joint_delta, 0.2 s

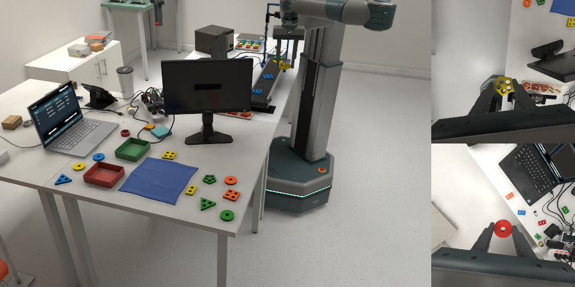R joints 102 65 -117 60 -77 79 -6, 607 -691 319, 0 0 -100, 3 100 0, 50. L joints 95 70 -94 138 -88 89 -55, 408 330 358, 0 0 -100, 84 -54 0, 53. Torso joints 833. Base. Camera 1422 1578 970, -40 -74 -54, -88 47 0

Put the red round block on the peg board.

R500500500500500500500490 L485475494508482489533490 B500500500
